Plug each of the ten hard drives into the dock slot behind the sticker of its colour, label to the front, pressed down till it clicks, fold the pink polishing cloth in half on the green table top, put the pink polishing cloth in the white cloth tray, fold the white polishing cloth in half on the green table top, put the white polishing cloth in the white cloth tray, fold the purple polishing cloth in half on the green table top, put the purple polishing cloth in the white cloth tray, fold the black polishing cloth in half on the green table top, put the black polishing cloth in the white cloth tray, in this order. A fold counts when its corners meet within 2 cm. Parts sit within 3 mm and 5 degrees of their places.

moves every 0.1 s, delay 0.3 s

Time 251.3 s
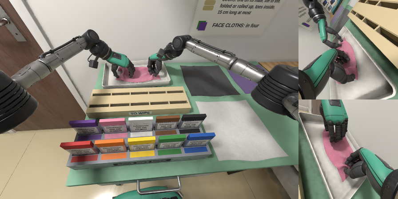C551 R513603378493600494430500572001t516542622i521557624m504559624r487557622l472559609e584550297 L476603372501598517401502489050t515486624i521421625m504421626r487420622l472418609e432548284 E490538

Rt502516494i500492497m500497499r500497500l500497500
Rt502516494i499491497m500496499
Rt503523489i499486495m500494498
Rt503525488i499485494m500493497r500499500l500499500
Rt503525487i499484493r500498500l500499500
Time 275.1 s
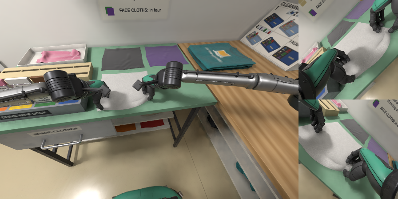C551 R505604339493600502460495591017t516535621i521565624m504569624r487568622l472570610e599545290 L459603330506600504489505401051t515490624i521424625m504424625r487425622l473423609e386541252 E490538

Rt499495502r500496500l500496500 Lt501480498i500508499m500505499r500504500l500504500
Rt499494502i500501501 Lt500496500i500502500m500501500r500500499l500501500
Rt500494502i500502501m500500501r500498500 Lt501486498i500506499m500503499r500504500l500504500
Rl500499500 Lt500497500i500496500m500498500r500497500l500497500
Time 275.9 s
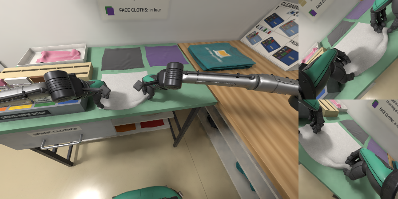C551 R505604339493600503460494591018t515531624i521564625m504566625r487561622l472563610e599545289 L459603330506600504489505401040t515482624i521428625m504426625r487427622l473425609e386541252 E490538

Rt500498500r500501500l500501500 L500502501501500500500t501495499i500501500r500505500l500505500
R500501500501500500500t500498501i500501501m500499500r500505500l500505500 Lt500496499i500500501r500501500l500502500
Rt500501500i500501500r500501500l500500499 Li500499500m500499500r500503500l500503500
Rt500507499i500498500m500498500r500499500 Lt501488498i500504499m500501500r500502500l500502500
Rt501512497i500494498m500497499r500497500 L499502501501500500500t500499500i500505500m500503501r500503500
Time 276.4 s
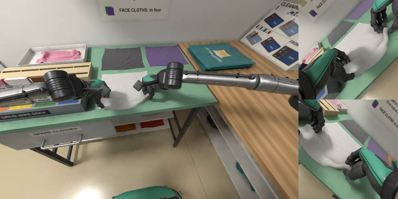C551 R505604340493600504460493591019t515530624i521565625m504565625r487563622l472565610e599545289 L459603330506600505489505401040t515482624i521427626m504427625r487429622l473428609e386541252 E490538

R500501501501500501500t501515496i500493498m500496499 Lm500504500r500503500l500503500
Rt502516494i500491497m500495498r500498500l500498500 L500501501502500500500i500503500m500505500
R500500500502500501500t501514494i499492498m500495498r500498500 L500502500t500496500m500501500r500504500l500504500
Rt502515493i499491497m500495498r500498500l500498500 Lt501483497i500507498m500503499
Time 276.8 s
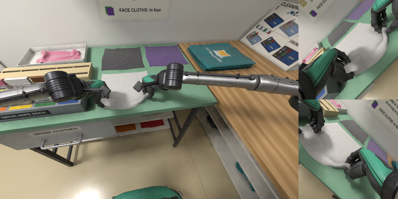C551 R505604339492600504460493591004t516541621i521559624m504562624r487561622l472563609e600545289 L459603330506600505489506401034t515479624i521431625m504429625r487432622l473430609e386541252 E490538

R500500499502500500500t502515493i499489496m500496499r500498500 Lt502472492i500513496m500506497
R500500500502500501500t502516493i500488496l501498500 L500502501501500499500t503469489i500514495m500508497r500502500l500502500
R500500500502500501500t503516492i500487495m501496499r500498500 L500500500502500499500t502481493i499511497m500508498r500503500l500503500
Rt503517492i500486495m501495499r500498500l500498500 L500499500502500500500i499508498m500506499r500504500l500504500
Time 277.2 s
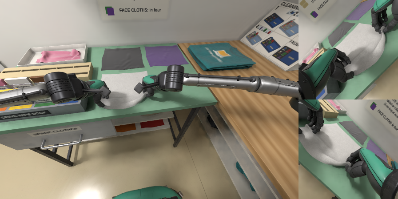C551 R505604340491599507460490591000t516546620i520559624m504558623r487558622l472560609e600546289 L459604330506600507489507401013t516465621i521440623m504433624r487436622l473434609e385541252 E490538

R501499499501500500500 Lt502490497i499510498m500504500r500504500l500504500
Ri498485495r500499500l500498500 L500500500501500500500t502489496i500512497m500504500r500505500l500505500
R500500500t502517491m500495498r500498500 L500500500502500500500t502488495i500513496m500505500r500504500l500504500
Ri499484494 L500500500502500500500t502488495i500514495m500506499r500505500l500504500
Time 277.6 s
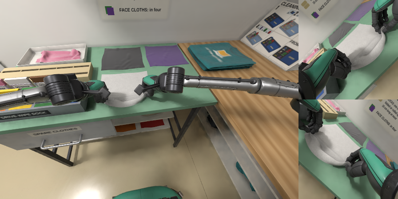C551 R505604339490599509460488591000t517547620i522559624m505557624r487556622l472558609e601546288 L459604331506599509489509401000t516454618i520442624m504441622r487440622l473438609e385542251 E490538

Rt503518491m500495498l500499500 L500500500502500500500i499514495r500504500l500504500
Ri499484494 Lt502490496i499513495r500503500
Rm500494498 Lt502492497i499512496m500504499r500503500l500503500
Ri498484494r500499500 L500501500t501494498i499510496m500503500
